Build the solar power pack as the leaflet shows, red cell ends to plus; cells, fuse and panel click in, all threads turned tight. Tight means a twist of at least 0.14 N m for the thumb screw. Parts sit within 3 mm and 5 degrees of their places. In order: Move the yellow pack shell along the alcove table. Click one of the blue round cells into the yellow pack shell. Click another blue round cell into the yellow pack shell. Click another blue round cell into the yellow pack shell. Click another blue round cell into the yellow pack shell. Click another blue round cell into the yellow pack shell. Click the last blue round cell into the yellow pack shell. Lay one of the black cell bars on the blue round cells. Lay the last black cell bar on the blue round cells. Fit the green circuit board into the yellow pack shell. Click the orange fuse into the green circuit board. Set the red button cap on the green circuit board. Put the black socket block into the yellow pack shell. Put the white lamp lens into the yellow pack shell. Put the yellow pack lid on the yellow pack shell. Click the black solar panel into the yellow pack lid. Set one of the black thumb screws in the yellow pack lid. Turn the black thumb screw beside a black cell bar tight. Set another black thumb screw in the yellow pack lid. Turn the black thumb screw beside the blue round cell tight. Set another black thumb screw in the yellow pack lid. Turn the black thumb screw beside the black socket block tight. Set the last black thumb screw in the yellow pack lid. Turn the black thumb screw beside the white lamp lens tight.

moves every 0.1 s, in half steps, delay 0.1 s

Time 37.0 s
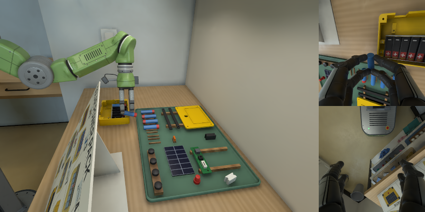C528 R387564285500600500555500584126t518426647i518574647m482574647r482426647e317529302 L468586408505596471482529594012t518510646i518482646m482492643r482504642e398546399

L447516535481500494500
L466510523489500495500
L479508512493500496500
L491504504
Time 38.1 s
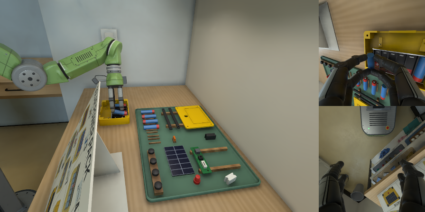C528 R387564285500600500555500584126t518426647i518574647m482574647r482426647e317529302 L459589415511591459484542589012t518510646i518483646m482492643r482504642e388550401

L489512502504498474500
L489518502503498478500
L494518501503498488500
L498518500
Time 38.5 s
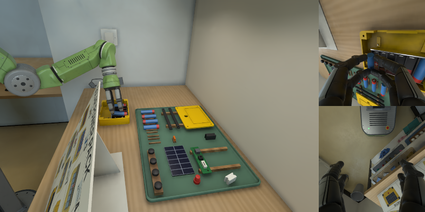C528 R387564285500600500555500584126t518426647i518574647m482574647r482426647e317529302 L458591415521589461488542590012t518510646i518483646m482492643r482504642e382554398

L498516500500500498500
L498508500
hold
hold
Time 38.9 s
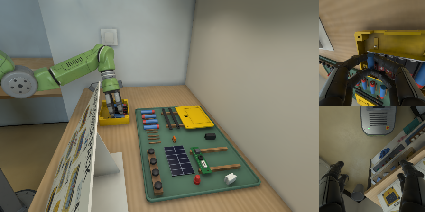C528 R387564285500600500555500584126t518426647i518574647m482574647r482426647e317529302 L458595415524589461489542590012t518510646i518483646m482492643r482504642e380555398

hold
hold
L498498498
hold
hold
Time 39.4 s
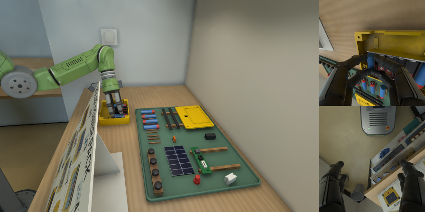C528 R387564285500600500555500584126t518426647i518574647m482574647r482426647e317529302 L458595415524589462489542590012t518510646i518482646m482492643r482504642e380555397

hold
Lt500495498i500508497m500502499r500498499
Lt500501500i500501500m500501500r500499500
Li500499500m500499500r500501500
Lt500501500i500498500m500498500r500502500
Lt500502500i500498500m500498500r500503500
